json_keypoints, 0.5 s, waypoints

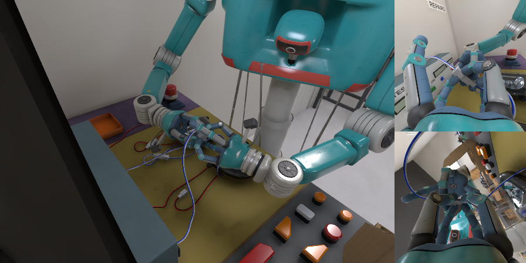R 354 -151 1017, 22 97 1, -96 22 -19, 12, tips 0 -16 123, 11 0 121, 0 10 121, -15 0 123. L 375 -153 1042, -10 -99 11, -83 15 54, 8, tips 0 11 111, 76 0 121, 0 -10 110, -75 0 122. Base. Camera 774 15 1403, -71 -31 -63, -42 91 3
{"right": {"points": [327.3, -267.6, 1015.7, 369.8, -154.3, 1020.3, 338.9, -147.1, 1014.2], "thumb": [0.0, -15.6, 122.9], "index": [10.9, 0.0, 121.5], "middle": [0.0, 10.2, 121.4], "ring": [-14.8, 0.0, 123.4]}, "left": {"points": [387.1, -34.2, 1027.9, 362.9, -150.6, 1049.4, 386.4, -154.9, 1033.9], "thumb": [0.0, 11.5, 110.6], "index": [75.6, 0.0, 121.4], "middle": [0.0, -10.4, 110.5], "ring": [-75.1, 0.0, 122.0]}, "base": [0.0, 0.0, 0.000]}

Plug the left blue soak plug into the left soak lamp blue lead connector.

{"right": {"points": [327.4, -267.6, 1015.9, 364.0, -152.9, 1019.5, 344.9, -148.5, 1015.7], "thumb": [0.0, -5.0, 118.5], "index": [0.0, 0.0, 115.6], "middle": [0.0, -0.6, 115.5], "ring": [1.1, 0.0, 115.4]}, "left": {"points": [382.5, -34.2, 1021.3, 361.7, -151.3, 1040.4, 378.2, -154.3, 1029.5], "thumb": [0.0, -0.4, 101.7], "index": [75.3, 0.0, 121.6], "middle": [0.0, 7.6, 96.5], "ring": [-75.7, 0.0, 122.0]}}
